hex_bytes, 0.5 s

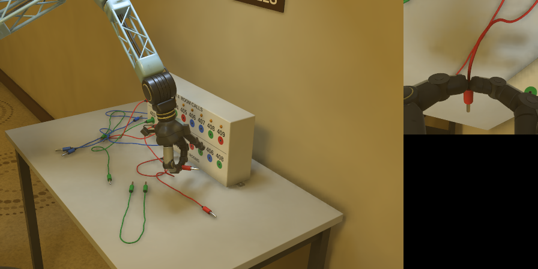R -45 774 1365, 24 97 -3, 36 -6 93, 1, tips 0 -16 158, 30 121 161, 0 8 159, -30 123 159. Base. Camera 888, 1 43 90, 100 -3 0

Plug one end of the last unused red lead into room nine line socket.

C19B817756878CA178FFF800800800800800800800800800800800800800800800
